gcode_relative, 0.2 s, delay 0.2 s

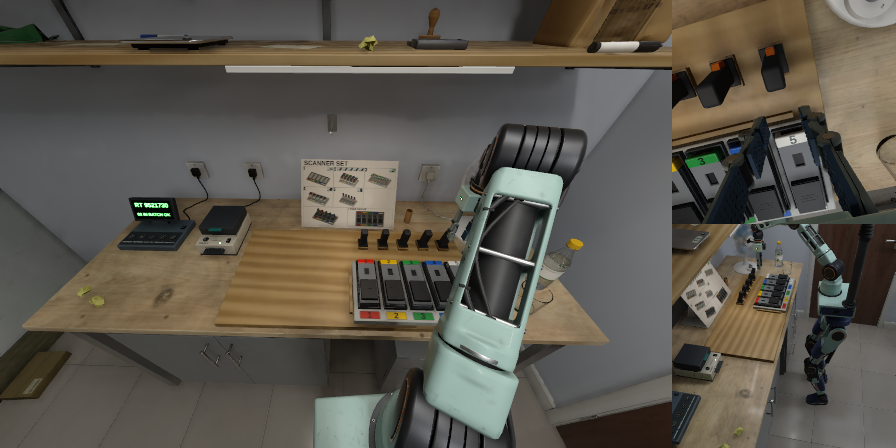R 538 -328 154, -1 1 -100, -7 -100 -1, 38. Base. Camera 4 131 703, 74 -4 -67, -5 -100 0

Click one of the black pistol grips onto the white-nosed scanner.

G91 G1 X13.3 Y-0.1 Z-3.6
